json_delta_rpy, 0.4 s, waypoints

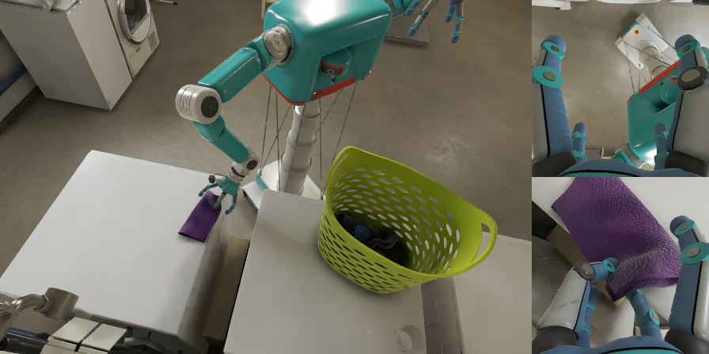R 215 -588 880, 7 -64 -77, -59 59 -55, 0, tips 0 -11 125, 68 0 124, 0 2 118, -47 0 127. L 356 -2 1480, 1 0 -100, 0 -100 0, 126, tips 0 73 123, 73 0 123, 0 -73 123, -73 0 123. Camera 755 -804 1877, -45 36 -82, 55 83 6

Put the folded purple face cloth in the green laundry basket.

{"right": {"position": {"x": 8.5, "y": -26.6, "z": 58.9}, "rotation": {"roll": 11.3, "pitch": 1.0, "yaw": -1.4}, "thumb": {"thumb_x": 0.0, "thumb_y": 12.4, "thumb_z": -6.3}, "index": {"index_x": -0.3, "index_y": 0.0, "index_z": 0.1}, "middle": {"middle_x": 0.0, "middle_y": -4.1, "middle_z": -1.7}, "ring": {"ring_x": 8.1, "ring_y": 0.0, "ring_z": -2.7}}, "left": {"position": {"x": -0.3, "y": 0.0, "z": 0.1}}}
